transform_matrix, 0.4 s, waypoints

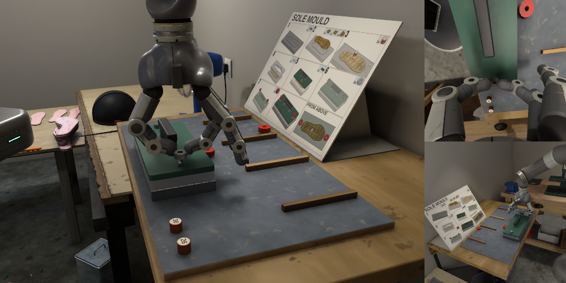R 576 37 86, 0 0 -100, 90 43 0, 12, tips 0 -20 158, 30 95 176, 0 16 161, -30 95 176. Base. Camera 821 -501 332, -31 88 -36, 95 32 -3
matrix: -0.432 0.902 -0.001 0.576 0.902 0.432 -0.002 0.037 -0.001 -0.001 -1.000 0.086; gripper: 0.012; thumb: 0.000 -0.020 0.158; index: 0.030 0.095 0.176; middle: 0.000 0.016 0.161; ring: -0.030 0.095 0.176
base: 0.000 0.000 0.000

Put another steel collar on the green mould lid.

matrix: -0.432 0.902 -0.001 0.576 0.902 0.432 -0.002 0.037 -0.001 -0.002 -1.000 0.071; gripper: 0.000; thumb: 0.000 -0.011 0.153; middle: 0.000 0.003 0.154
